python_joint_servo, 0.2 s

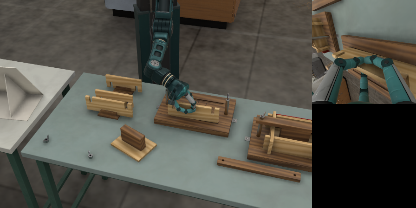R joints 27 20 66 71 -64 113, 572 -55 87, 30 48 -82, -82 -31 -48, 6, tips 0 -7 149, 7 4 148, -16 9 152. Torso joints 770. Base. Camera 1703 -528 1133, -74 21 -64, 29 96 -3
arm.servo_j([0.478, 0.356, 1.143, 1.243, -1.124, 1.974])
arm.gripper.move(0.006)
arm.move_thumb(0.000, -0.007, 0.149)
arm.move_index(0.007, 0.004, 0.148)
arm.move_middle(-0.016, 0.009, 0.152)
torso.move(0.770)
base.move(0.000, 0.000, 0.000)

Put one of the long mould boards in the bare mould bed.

arm.servo_j([0.477, 0.357, 1.140, 1.234, -1.122, 1.972])
arm.gripper.move(0.009)
arm.move_thumb(-0.003, -0.001, 0.146)
arm.move_index(-0.017, 0.003, 0.133)
arm.move_middle(0.023, -0.009, 0.119)
